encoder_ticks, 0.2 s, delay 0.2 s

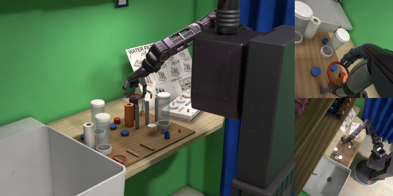R joints 100 55 -120 118 55 -40 51, 484 -142 174, 0 1 -100, 87 49 0, 48, tips 13 9 105, 20 70 105, 5 70 106, -8 34 54, -18 33 49. Torso joints 717. Base. Camera -425 1012 733, 55 -75 -36, -81 -59 0
3189,2674,687,3388,2678,1593,2627,48,13,9,105,20,70,105,5,70,106,-8,34,54,-18,33,49,717,0,0,2048

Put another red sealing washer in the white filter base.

3238,2765,639,3226,2977,1685,2223,47,13,10,105,20,70,105,5,70,106,-8,34,54,-18,33,49,718,0,0,2048
